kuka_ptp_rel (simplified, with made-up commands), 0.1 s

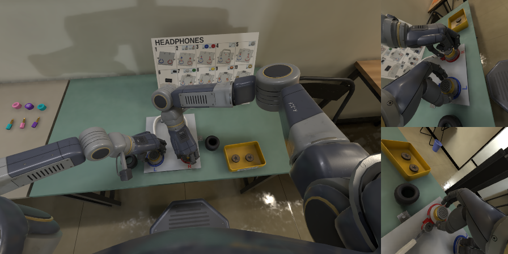R joints 2 73 -104 69 105 -97 -135, 341 -19 847, -1 0 -100, -91 -41 1, 46, tips 15 16 125, 24 77 126, 6 77 125, -10 40 66, -21 39 60. L joints 68 69 -123 117 57 -36 -4, 339 112 847, -1 0 -100, -46 89 0, 45, tips 15 -17 124, 23 -77 125, 6 -77 125, -10 -40 66, -22 -39 59. Torso joints 611. Base. Head -5 60. Camera 101 -5 1455, 50 -5 -87, -9 -100 0

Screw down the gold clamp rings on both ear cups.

R: PTP_REL {A1 -2.26, A2 0.26, A3 -0.96, A4 0.13, A5 -2.68, A6 -1.70, A7 -6.10}
L: PTP_REL {A1 4.22, A2 -6.67, A3 -1.34, A4 1.96, A5 -11.17, A6 -6.53, A7 9.08}
L: GRIP(45.6)
